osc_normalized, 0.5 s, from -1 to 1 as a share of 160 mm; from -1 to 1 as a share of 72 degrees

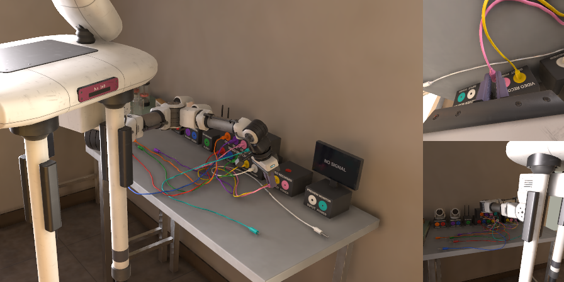R 632 -409 921, 32 -22 -92, 57 82 0, 12. Base. Camera -817 -965 1729, 80 45 -40, 51 -86 6

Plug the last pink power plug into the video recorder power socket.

[0.208, -0.059, -0.138, 0.000, 0.002, 0.167, 1.00, 0.000, 0.000, 0.000]
